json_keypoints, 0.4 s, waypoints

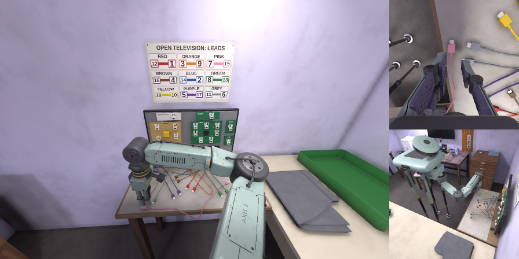R 611 175 63, -1 3 -100, 99 -13 -1, 23. Base. Head -3 27. Camera 247 -4 566, 89 -5 -45, -5 -100 0
{"arm": {"points": [611.9, 171.4, 183.3, 589.5, 178.2, 63.7, 632.6, 172.7, 63.2]}, "base": [0.0, 0.0, 0.000], "head": [-0.054, 0.470]}

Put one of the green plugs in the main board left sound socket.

{"arm": {"points": [641.0, 60.3, 188.8, 605.8, 69.9, 72.5, 644.3, 89.8, 70.6]}, "base": [0.0, 0.1, 0.000]}
